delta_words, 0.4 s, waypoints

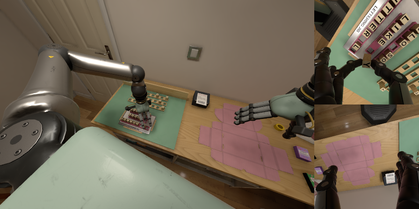R 367 337 163, 0 100 0, -88 0 47, 126, tips 0 -75 145, 23 74 147, 0 74 147, -23 74 147. L -86 597 360, 2 100 -6, -29 7 95, 13, tips 0 16 144, 23 -82 144, 0 -14 146, -23 -77 145. Base. Head 28 53. Camera 713, 0 80 60, 100 0 0

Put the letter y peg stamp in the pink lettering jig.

R right 1 tipaway 0 L right 15 down 10 near 43 cw 33 close 13t500492497i500500500m500512495r500500500 B500500500
